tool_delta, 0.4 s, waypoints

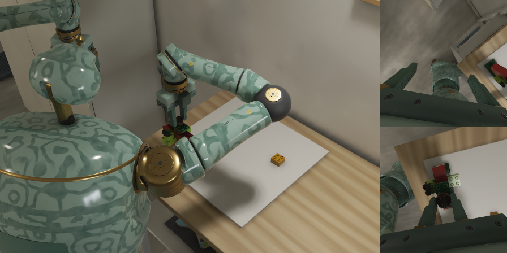R -72 883 1005, 0 100 0, 73 0 68, 30. L -374 786 1132, 0 100 0, 97 0 -25, 110. Base. Camera 1822, -3 67 74, 100 4 0

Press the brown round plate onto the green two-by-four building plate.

R501501503500500500470 L500500500 B500500500
